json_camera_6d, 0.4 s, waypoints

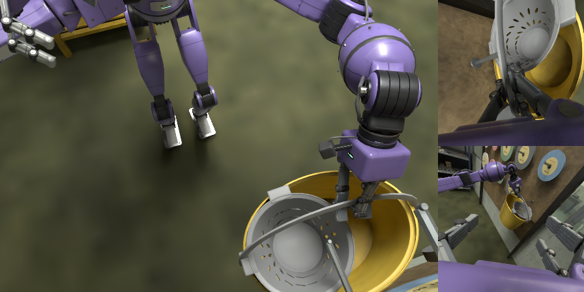R -251 -210 612, 87 46 17, -34 82 -47, 128. L 260 130 673, -4 86 51, -20 -51 84, 0. Camera 1872, 0 -37 -93
{"right": {"position": [-0.251, -0.210, 0.612], "rotation": [0.352, -0.350, -0.868, -0.339, 0.817, -0.467], "gripper": 0.128}, "left": {"position": [0.260, 0.130, 0.673], "rotation": [-0.978, 0.071, -0.195, -0.204, -0.509, 0.836], "gripper": 0.000}}

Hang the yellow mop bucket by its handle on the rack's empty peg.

{"right": {"position": [-0.252, -0.211, 0.612], "rotation": [0.351, -0.349, -0.869, -0.337, 0.818, -0.465], "gripper": 0.128}, "left": {"position": [0.272, 0.161, 0.661], "rotation": [-0.976, 0.074, -0.205, -0.214, -0.499, 0.840], "gripper": 0.000}}
